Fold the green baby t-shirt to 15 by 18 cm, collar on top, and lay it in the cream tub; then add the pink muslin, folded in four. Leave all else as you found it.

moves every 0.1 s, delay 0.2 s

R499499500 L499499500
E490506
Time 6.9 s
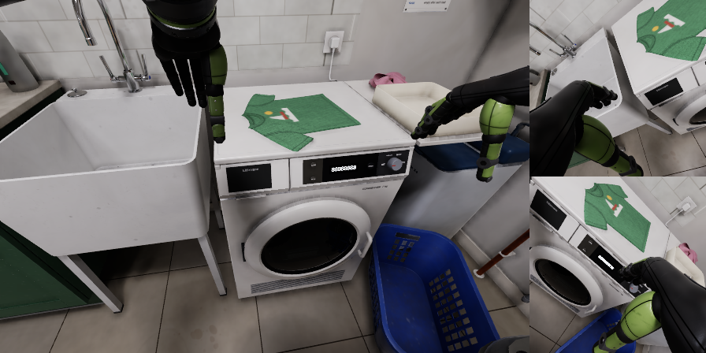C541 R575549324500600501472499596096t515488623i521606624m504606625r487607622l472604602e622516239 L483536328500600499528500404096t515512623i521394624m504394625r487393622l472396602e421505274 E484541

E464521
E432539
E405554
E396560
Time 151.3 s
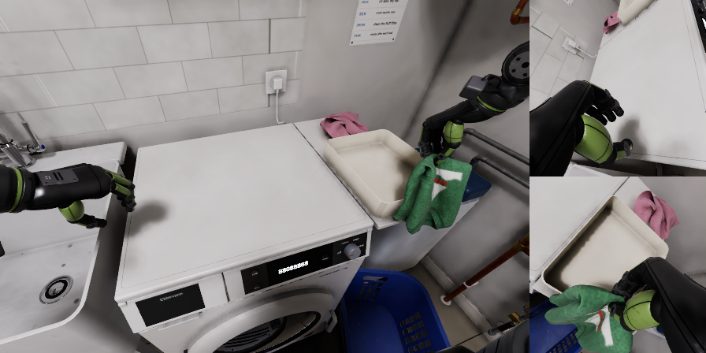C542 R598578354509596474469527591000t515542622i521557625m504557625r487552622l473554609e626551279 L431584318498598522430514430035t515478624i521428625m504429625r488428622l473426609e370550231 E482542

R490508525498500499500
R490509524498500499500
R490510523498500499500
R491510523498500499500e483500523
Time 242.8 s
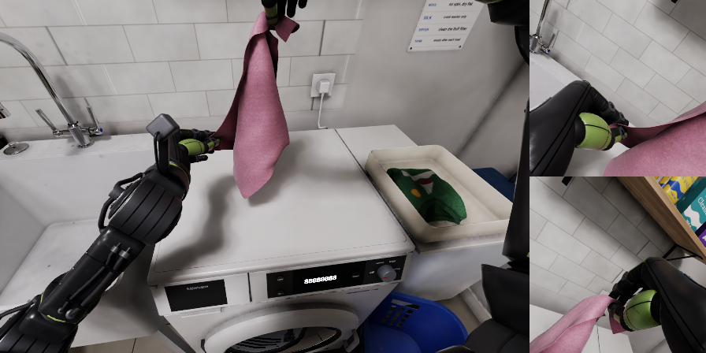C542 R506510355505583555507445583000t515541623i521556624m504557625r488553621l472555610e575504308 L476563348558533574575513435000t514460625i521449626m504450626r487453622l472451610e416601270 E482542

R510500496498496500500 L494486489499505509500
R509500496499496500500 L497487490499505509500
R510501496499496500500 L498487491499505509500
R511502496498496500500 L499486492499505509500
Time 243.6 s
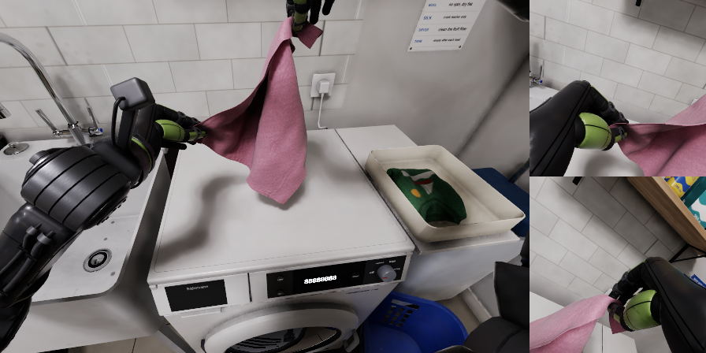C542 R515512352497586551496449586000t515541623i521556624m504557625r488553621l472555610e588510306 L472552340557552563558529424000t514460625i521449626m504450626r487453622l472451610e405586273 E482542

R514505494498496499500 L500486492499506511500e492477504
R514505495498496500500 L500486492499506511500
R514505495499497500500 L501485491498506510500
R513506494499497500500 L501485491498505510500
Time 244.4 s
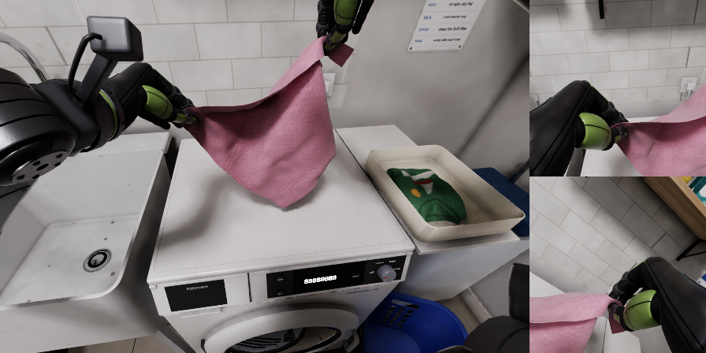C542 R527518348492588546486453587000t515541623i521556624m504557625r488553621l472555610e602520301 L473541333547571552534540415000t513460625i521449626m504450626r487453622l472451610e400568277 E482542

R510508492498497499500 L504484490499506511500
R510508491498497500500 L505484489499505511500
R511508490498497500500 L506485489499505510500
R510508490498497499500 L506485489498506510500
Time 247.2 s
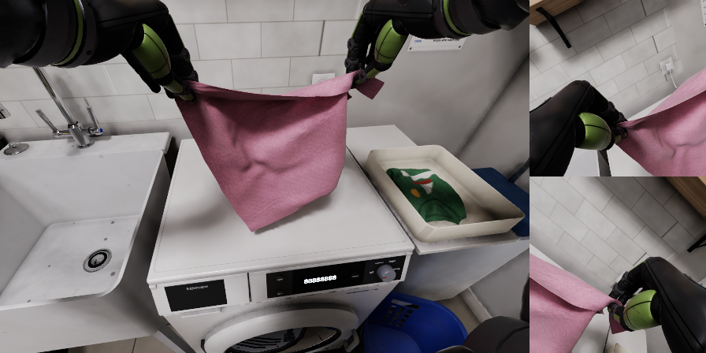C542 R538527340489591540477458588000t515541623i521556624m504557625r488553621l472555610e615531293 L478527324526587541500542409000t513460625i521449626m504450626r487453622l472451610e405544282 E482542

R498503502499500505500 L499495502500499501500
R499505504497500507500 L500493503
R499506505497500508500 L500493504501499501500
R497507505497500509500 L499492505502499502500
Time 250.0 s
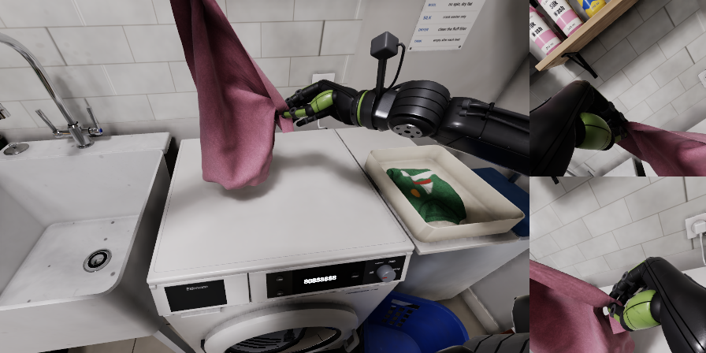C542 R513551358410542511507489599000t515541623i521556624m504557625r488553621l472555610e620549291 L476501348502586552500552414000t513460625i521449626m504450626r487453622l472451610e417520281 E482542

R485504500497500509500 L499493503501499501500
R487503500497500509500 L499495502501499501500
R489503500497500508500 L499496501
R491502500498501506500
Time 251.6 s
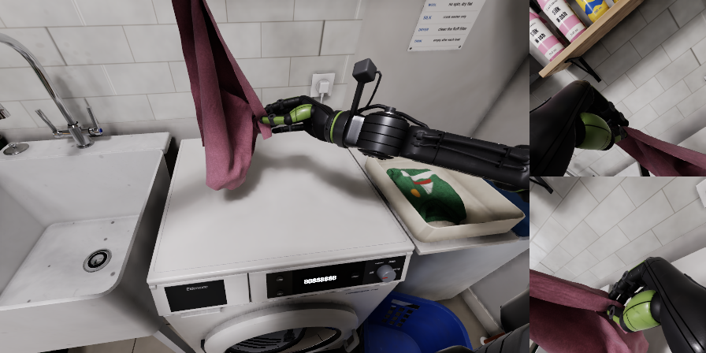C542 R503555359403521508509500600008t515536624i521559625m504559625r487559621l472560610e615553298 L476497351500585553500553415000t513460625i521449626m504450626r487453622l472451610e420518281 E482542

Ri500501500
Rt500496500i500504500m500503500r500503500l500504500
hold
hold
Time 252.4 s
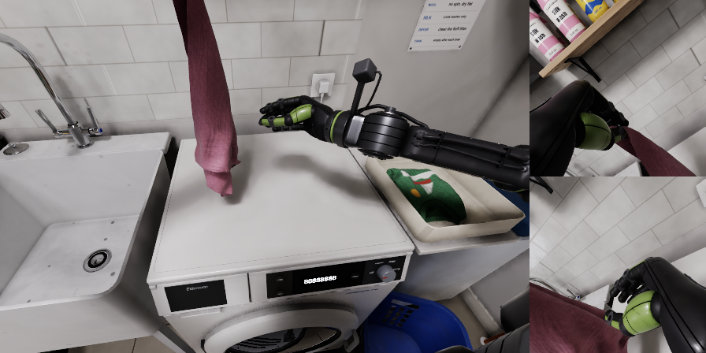C542 R503555359403521508509500600019t515529625i521564626m504564625r487564621l472567610e615553298 L476497351500585553500553415000t513460625i521449626m504450626r487453622l472451610e420518281 E482542

hold
Rt500496500i500504500m500503500r500503500l500504500
hold
hold
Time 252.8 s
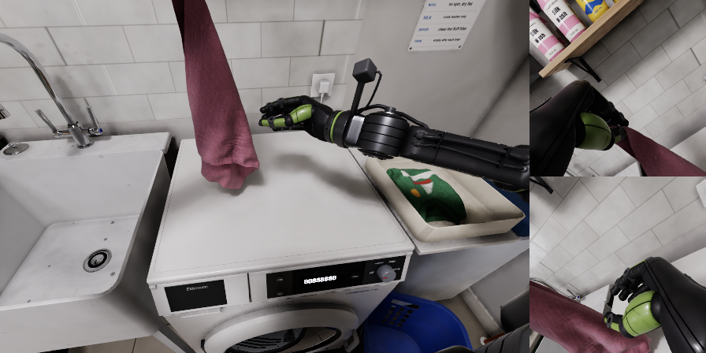C542 R503555359403521508509500600026t515527625i521567626m504567625r487568621l472569610e615553298 L476497351500585553500553415000t513460625i521449626m504450626r487453622l472451610e420518281 E482542

hold
Rt501496500i500503500m500504500r500504500l500503500
hold
hold
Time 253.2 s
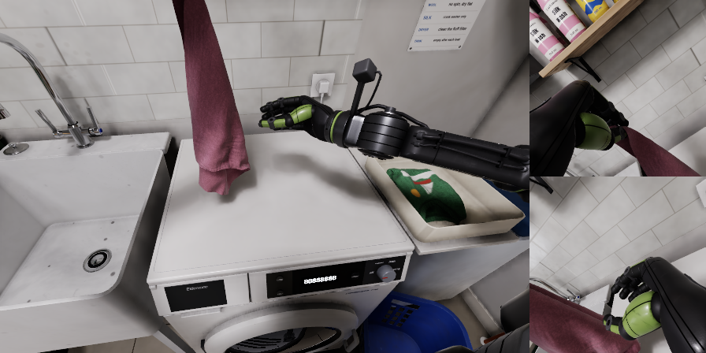C542 R503555359403521508509500600032t514523625i521571626m504570625r487571621l472573610e615553298 L476497351500585553500553415000t513460625i521449626m504450626r487453622l472451610e420518281 E482542

Rt500499500
Rt500497500i500503500m500503500r500503500l501504500
hold
hold
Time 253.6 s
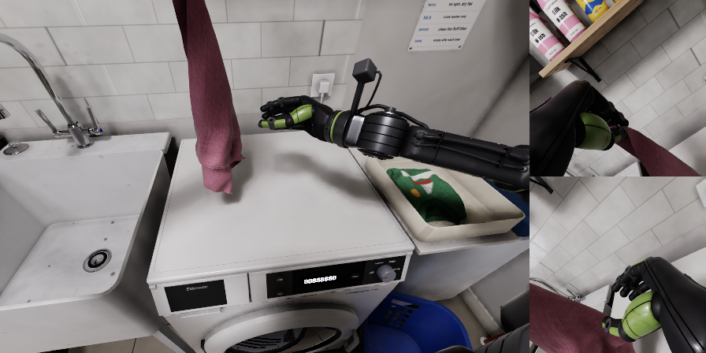C542 R503555359403521508509500600039t515520625i521573626m504574625r487574621l472576610e615553298 L476497351500585553500553415000t513460625i521449626m504450626r487453622l472451610e420518281 E482542

Ri500501500
Rt500496500i500504500m500504500r500504500l500503500
hold
hold
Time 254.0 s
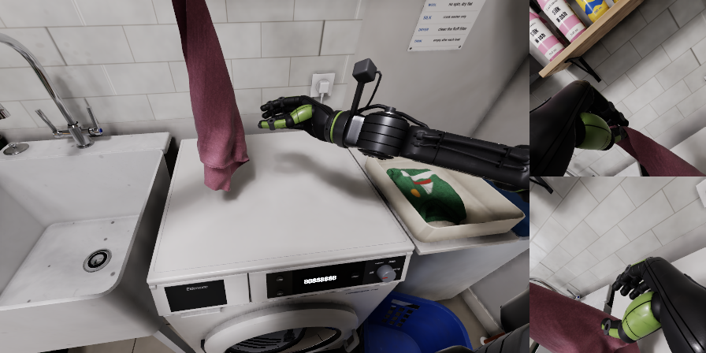C542 R503555359403521508509500600044t515517625i521576626m504576625r487577621l473579610e615553298 L476497351500585553500553415000t513460625i521449626m504450626r487453622l472451610e420518281 E482542

hold
hold
R501499498
R504500498
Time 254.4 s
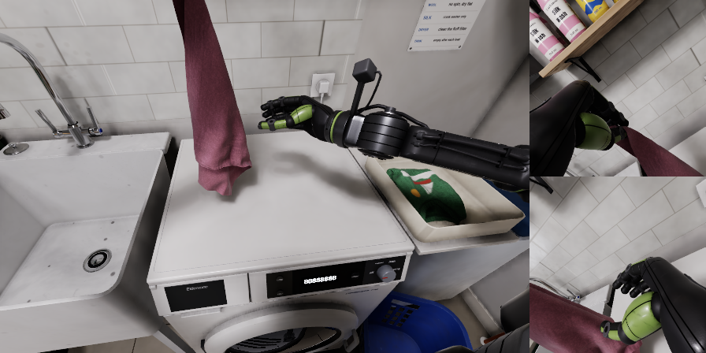C542 R503555359403521508509500600051t515514625i521580626m503580625r487580621l473582610e615553298 L476497351500585553500553415000t513460625i521449626m504450626r487453622l472451610e420518281 E482542

R509501498
R513501498
R516502497
R517502497
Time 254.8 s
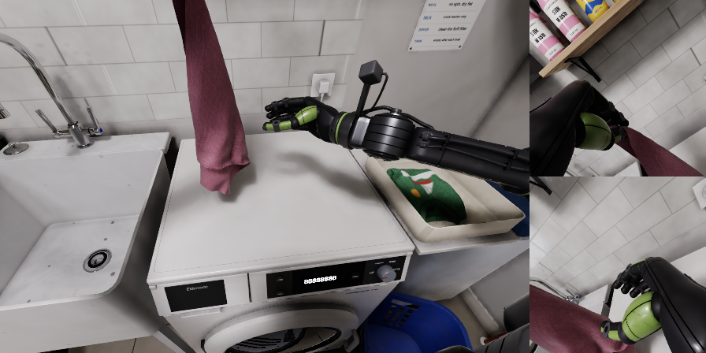C542 R507555359403521509509500600051t515514625i521580626m503580625r487580621l473582610e617553296 L476497351500585553500553415000t513460625i521449626m504450626r487453622l472451610e420518281 E482542

R517502497
R515502497 L499499498
R512501497
R510500498
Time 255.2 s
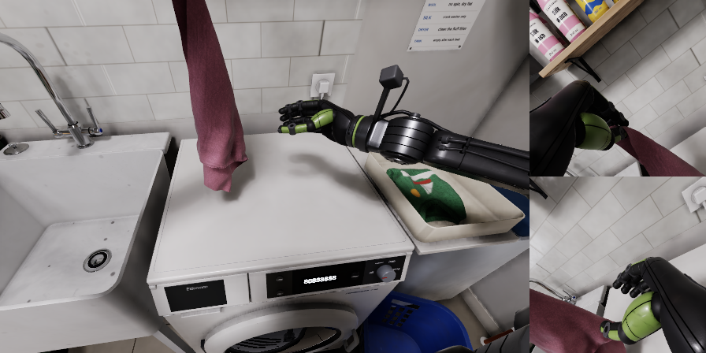C542 R514557358403521509509500600051t515514625i521580626m503580625r487581621l473582610e621553289 L476497351500585553500553415000t513460625i521449626m504450626r487453622l472451610e420518281 E482542

hold
R501500499
hold
R499499498
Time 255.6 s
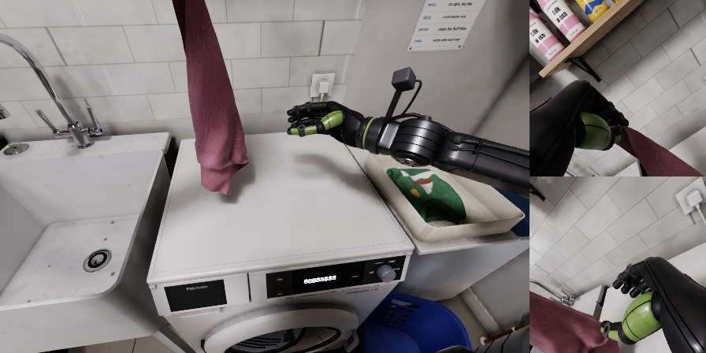C542 R518557358403521509509500600051t515514625i521580626m503580625r487581621l473582610e623553285 L476497351500585553500553415000t513460625i521449626m504450626r487453622l472451610e420518281 E482542

hold
hold
hold
hold
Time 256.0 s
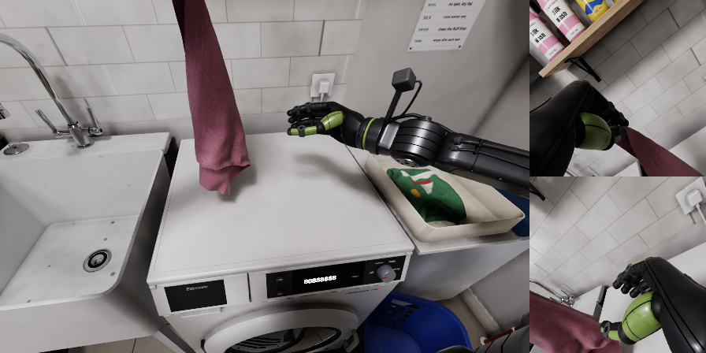C542 R518557358403521509509500600051t515514625i521580626m503580625r487581621l473582610e623553285 L475497351500585553500553415000t513460625i521449626m504450626r487453622l472451610e420518281 E482542

hold
hold
hold
hold
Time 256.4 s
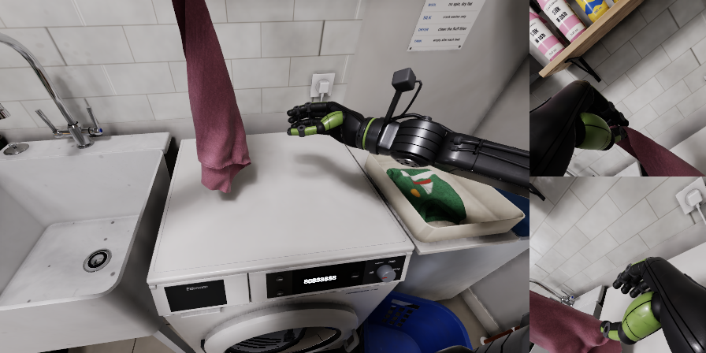C542 R518557358403521509509500600051t515514625i521580626m503580625r487581621l473582610e623553285 L476497351500585553500553415000t513460625i521449626m504450626r487453622l472451610e420518281 E482542

hold
hold
hold
hold
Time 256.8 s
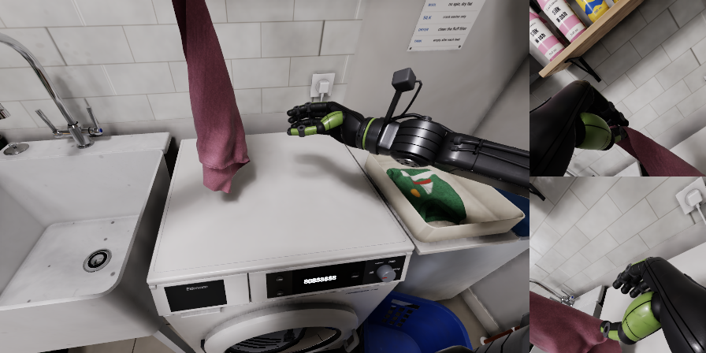C542 R518557358403521509509500600051t515514625i521580626m503580625r487581621l473582610e623553285 L476497351500585553500553415000t513460625i521449626m504450626r487453622l472451610e420518281 E482542

hold
hold
hold
hold
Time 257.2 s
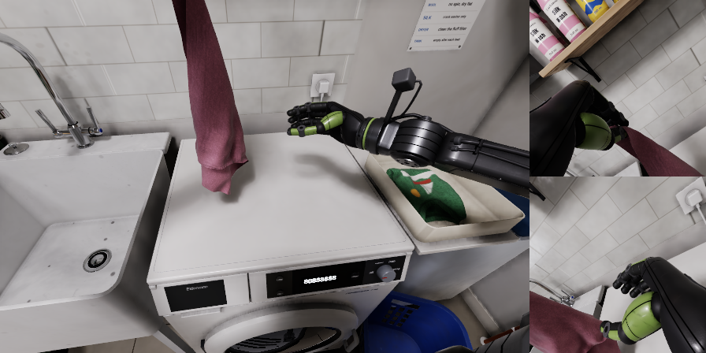C542 R518557358403521508509500600051t515514625i521580626m503580625r487581621l473582610e623553285 L476497351500585553500553415000t513460625i521449626m504450626r487453622l472451610e420518281 E482542

hold
hold
hold
hold
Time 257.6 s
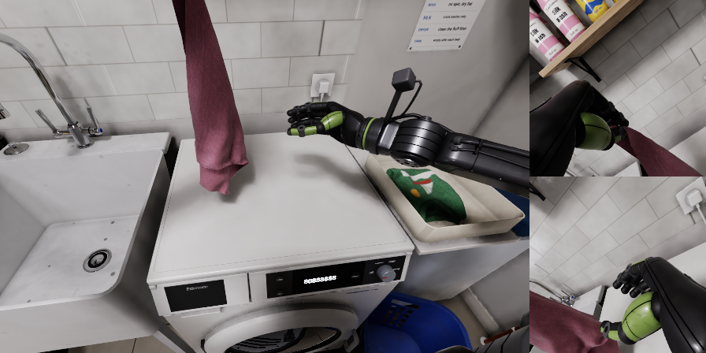C542 R518557358403521508509500600051t515514625i521580626m503580625r487581621l473582610e623553285 L476497351500585553500553415000t513460625i521449626m504450626r487453622l472451610e420518281 E482542

hold
hold
hold
hold
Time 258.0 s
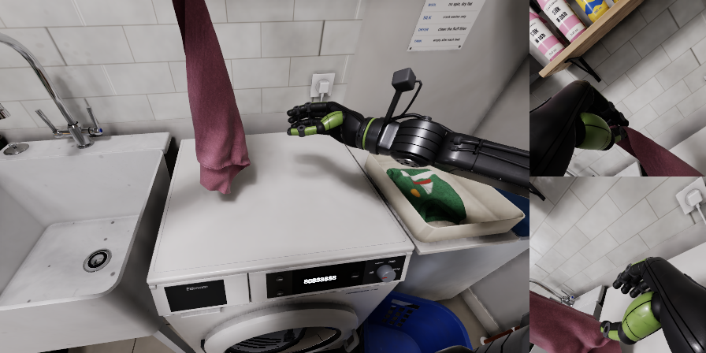C542 R518557358403521508509500600051t515514625i521580626m503580625r487581621l473582610e623553285 L476497351500585553500553415000t513460625i521449626m504450626r487453622l472451610e420518281 E482542

hold
L499499497500502500500
L499499496500505500500
L499499495500507500500
L499499494500508500500
L499499494501509500500
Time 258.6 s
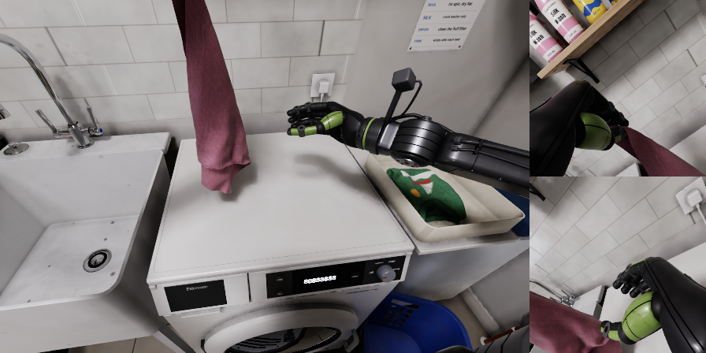C542 R518557358403521509509500600051t515514625i521580626m503580625r487581621l473582610e623553285 L476497351502585553497553415000t513460625i521449626m504450626r487453622l472451610e419518281 E482542

L500499493501510500500
L500499493500510500500
L500499493500511500500
L500499493500512500500
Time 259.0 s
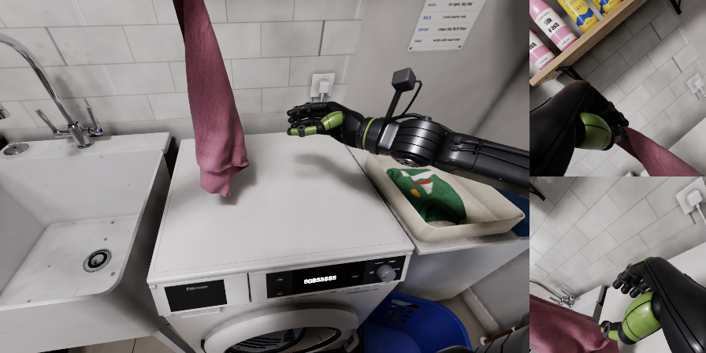C542 R518557358403521508509500600051t515514625i521580626m503580625r487581621l473582610e623553285 L476498349509585552485553417000t513460625i521449626m504450626r487453622l472451610e416521281 E482542

L499499492500512500500
L499499492500513500500
L500499492500514500500
L500499492500514500500
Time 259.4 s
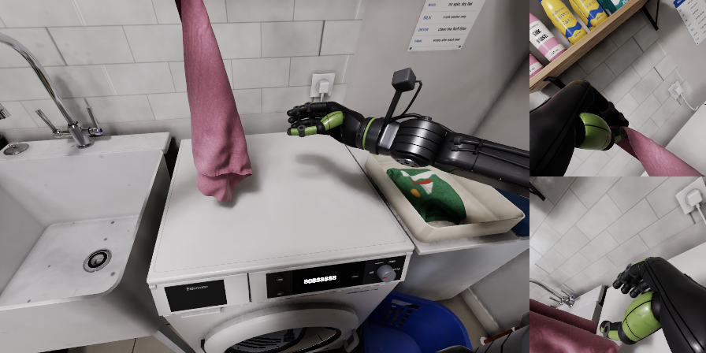C542 R518557358403521508509500600051t515514625i521580626m503580625r487581621l473582610e623553285 L477498346518585550471553420000t513460625i521449626m504450626r487453622l472451610e413525281 E482542

L500500492500515500500
L500499492500515500500
L500499491500515500500
L500499491500516500500
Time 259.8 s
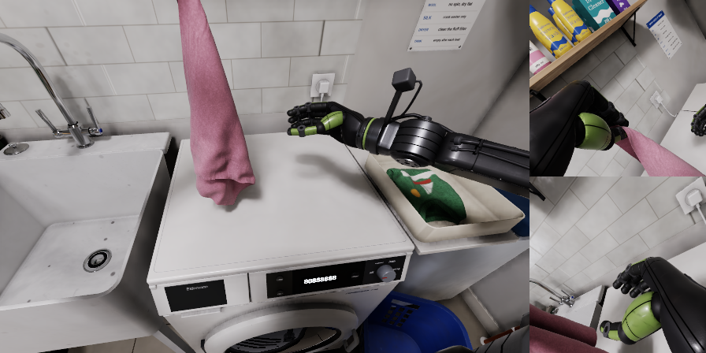C542 R518557358403521509509500600051t515514625i521580626m503580625r487581621l473582610e623553285 L478498343528585545454553429000t513460625i521449626m504450626r487453622l472451610e411529282 E482542

L501499491500516500500
L501500492500515500500
L500500492500515500500
L500499491500516500500
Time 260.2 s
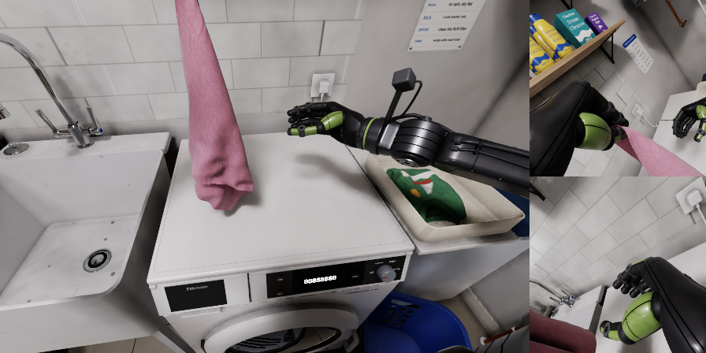C542 R518557358403521509509500600051t515514625i521580626m503580625r487581621l473582610e623553285 L479498340538585536438553442000t513460625i521449626m504450626r487453622l472451610e412532283 E482542

L500499491500516500500
L501500492500516500500
L501500492500515500500
L501499492500515500500
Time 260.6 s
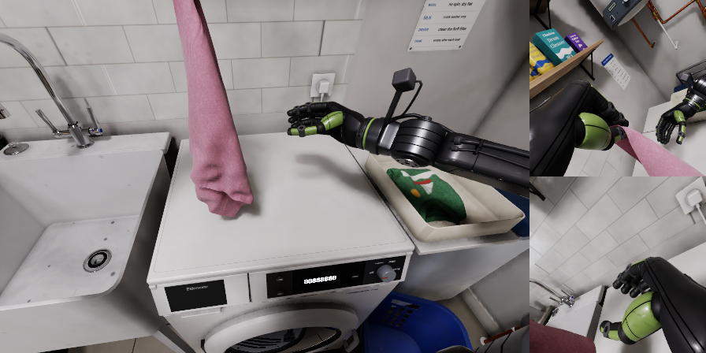C542 R518557358403521509509500600051t515514625i521580626m503580625r487581621l473582610e623553285 L479498336546585526426553458000t513460625i521449626m504450626r487453622l472451610e414533285 E482542

L500499492500515500500
L501499492500515500500
L501500493500514500500
L501500493500513500500e509492501
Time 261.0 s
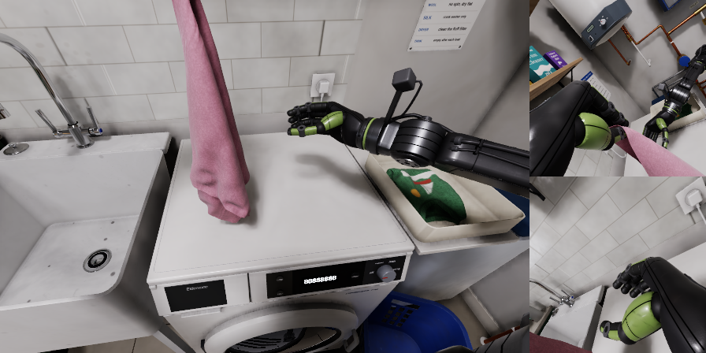C542 R518557358403521509509500600051t515514625i521580626m503580625r487581621l473582610e623553285 L480498333551585515419553477000t512460625i521449626m504450626r487453622l472451610e419533286 E482542

L501499493500513500500e507489499
L501499492500513500500e507487499
L501499493500512500500e507487498
L500500494500511500500e507488498
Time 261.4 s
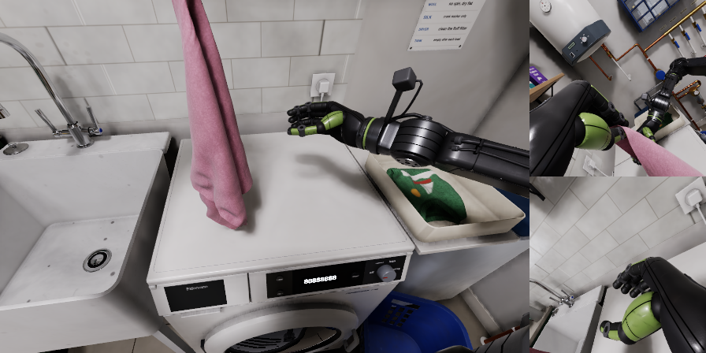C542 R518557358403521509509500600051t515514625i521580626m503580625r487581621l473582610e623553285 L481498330553585504416553494000t512460625i521449626m504449626r487453622l472451610e423529287 E482542

L500499494500510500500
L501499494500509500500
L501499495500508500500
L500499495500508500500
